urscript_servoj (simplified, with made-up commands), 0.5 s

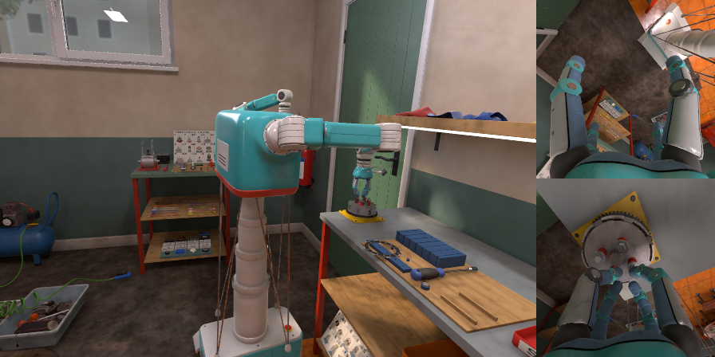R joints 85 35 -85 86 -89 77 59, 482 -101 114, -1 0 -100, -99 -15 1, 16, tips 0 -15 123, 15 0 123, 0 15 123, -15 0 124. L joints 53 93 -20 129 -65 106 -34, 299 363 330, 0 0 -100, 0 -100 0, 126, tips 0 73 123, 73 0 123, 0 -73 123, -73 0 123. Torso joints 468. Base. Camera -366 -1096 482, 36 90 -24, 93 -36 3
right: servoj([1.4800, 0.6112, -1.4816, 1.5064, -1.5605, 1.3438, 1.0284])
right: rq_move(222)
right: set_thumb([0.000, -0.015, 0.123])
right: set_index([0.015, 0.000, 0.123])
right: set_middle([0.000, 0.015, 0.123])
right: set_ring([-0.015, 0.000, 0.124])
left: servoj([0.9177, 1.6256, -0.3522, 2.2553, -1.1260, 1.8546, -0.5871])
left: rq_move(0)
left: set_thumb([0.000, 0.073, 0.123])
left: set_index([0.073, 0.000, 0.123])
left: set_middle([0.000, -0.073, 0.123])
left: set_ring([-0.073, 0.000, 0.123])
set_torso([0.468])
set_base([0.000, 0.000, 0.0000])

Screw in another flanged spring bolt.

right: servoj([1.4783, 0.5941, -1.4722, 1.4949, -1.5696, 1.3487, -0.0142])
right: rq_move(221)
right: set_index([0.016, 0.000, 0.124])
right: set_middle([0.000, 0.016, 0.124])
right: set_ring([-0.016, 0.000, 0.124])
set_base([0.000, 0.000, -0.0002])
